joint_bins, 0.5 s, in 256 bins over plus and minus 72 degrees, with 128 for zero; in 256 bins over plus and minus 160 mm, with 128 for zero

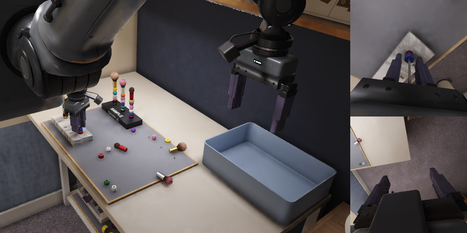R joints 2 132 6 126 -68 38 135, 344 -408 486, 0 0 -100, 0 -100 0, 94. L joints 77 65 -124 111 -48 -20 -110, 318 359 64, 0 0 -100, -87 -49 0, 33. Torso joints 688. Base. Camera -151 -746 792, 57 66 -49, 78 -62 7

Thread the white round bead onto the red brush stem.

128 128 128 128 128 128 128 255 131 130 129 131 124 128 131 102 128 128 128 128
